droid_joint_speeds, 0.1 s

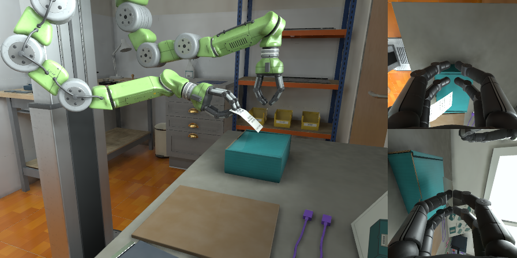R joints -45 -33 65 69 -42 -64 80, 549 35 1013, 96 -4 -28, 28 0 96, 0, tips 19 -5 146, 18 7 146, -18 6 146, -18 -5 145. L joints -2 30 59 19 50 -135 -129, 637 181 1025, 5 0 -100, 100 -2 5, 7, tips 19 12 147, 18 -12 147, -18 -12 147, -18 12 146. Torso joints 736. Base. Camera 762 -827 1189, -36 89 -27, 92 38 1

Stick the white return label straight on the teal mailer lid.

[-0.10, -0.04, 0.02, 0.05, -0.04, -0.11, 0.07, 1.00, 0.000, 0.000, 0.000, 0.000, 0.000, 0.000, 0.000, 0.000, 0.000, 0.000, 0.000, 0.000, 0.03, -0.21, 0.26, 0.04, 0.09, -0.10, 0.04, 0.94, 0.000, 0.000, 0.000, 0.000, 0.000, 0.000, 0.000, 0.000, 0.000, 0.000, 0.000, 0.000, 0.000, 0.152, -0.064, 0.01]
